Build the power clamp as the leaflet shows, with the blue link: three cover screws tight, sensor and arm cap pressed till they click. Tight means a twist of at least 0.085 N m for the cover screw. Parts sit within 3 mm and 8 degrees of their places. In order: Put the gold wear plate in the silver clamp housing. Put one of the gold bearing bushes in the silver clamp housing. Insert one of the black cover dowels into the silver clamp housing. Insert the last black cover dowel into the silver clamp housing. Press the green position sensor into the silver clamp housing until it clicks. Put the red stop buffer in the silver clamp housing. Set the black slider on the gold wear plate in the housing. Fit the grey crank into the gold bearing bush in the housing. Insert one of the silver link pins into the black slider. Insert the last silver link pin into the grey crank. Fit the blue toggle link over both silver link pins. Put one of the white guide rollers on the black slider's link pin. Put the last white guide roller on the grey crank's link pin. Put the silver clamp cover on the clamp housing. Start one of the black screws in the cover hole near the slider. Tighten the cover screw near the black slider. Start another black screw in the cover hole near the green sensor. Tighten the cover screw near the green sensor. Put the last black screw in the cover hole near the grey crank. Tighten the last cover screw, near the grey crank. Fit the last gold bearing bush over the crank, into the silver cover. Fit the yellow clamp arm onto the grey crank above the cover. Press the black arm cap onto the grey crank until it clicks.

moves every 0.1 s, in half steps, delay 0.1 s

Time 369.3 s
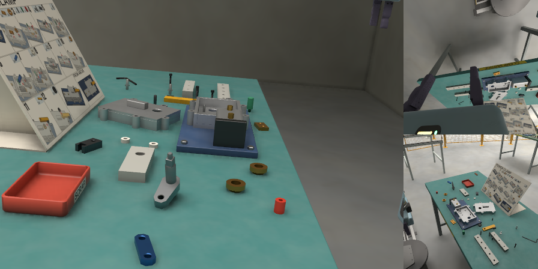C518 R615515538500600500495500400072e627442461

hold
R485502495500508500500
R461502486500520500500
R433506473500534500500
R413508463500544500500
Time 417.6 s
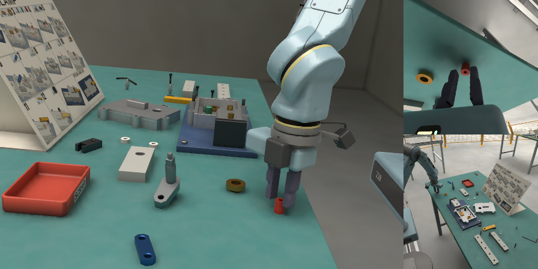C518 R539573403500600500561500421023e576462443

hold
R500500500500500500486
hold
hold
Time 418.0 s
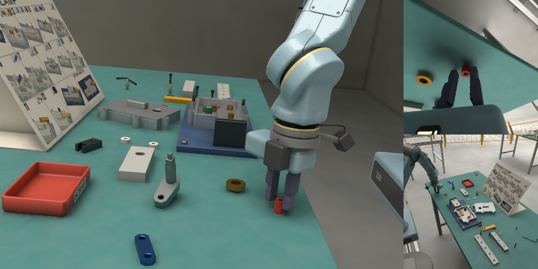C518 R539573403500600500561500421023e575462443

hold
hold
hold
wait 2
R499474503
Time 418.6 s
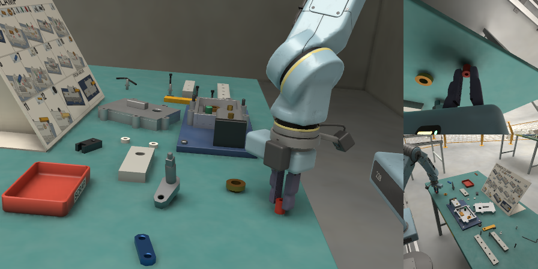C518 R539573403500600500561500421015e575462443

R497446511500502500500
R490432538500508500500
R482434567500512500500
R477444586500516500500
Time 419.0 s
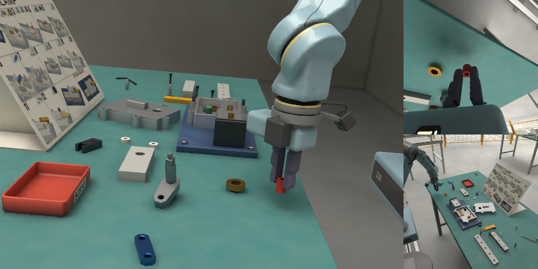C518 R538566405500600500560500420015e580457447

R476454593500518500500
R472466598500518500500
R471474601500518500500
R470480606500518500500
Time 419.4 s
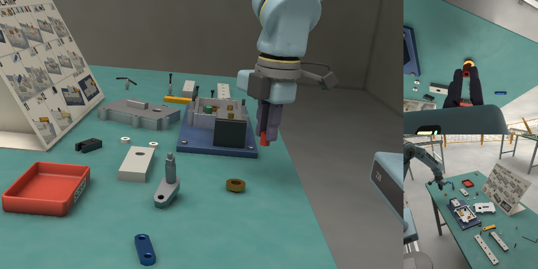C518 R533554427500600500548500412015e586451459

R472484605502518499500
R472486605502520499500
R472490605500520500500
R471494608500518500500
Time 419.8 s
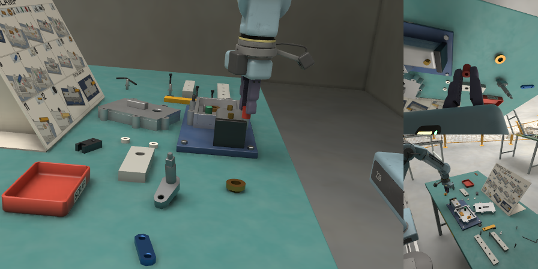C518 R527550449500600500535500406015e587449468

R471496608500518500500
R471500603500518500500
R471502603500520500500e484514547
R470508606502520499500
